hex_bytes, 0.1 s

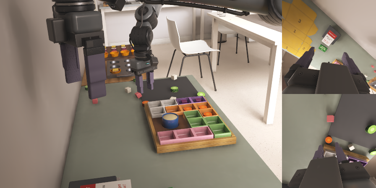R -12 438 1027, 0 100 0, 80 0 60, 40. L -113 180 463, -3 100 -6, -57 3 82, 94. Base. Camera 517, -3 41 91, 100 7 0

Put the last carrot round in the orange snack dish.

8057FE818800800800936800800800800800800000800800800
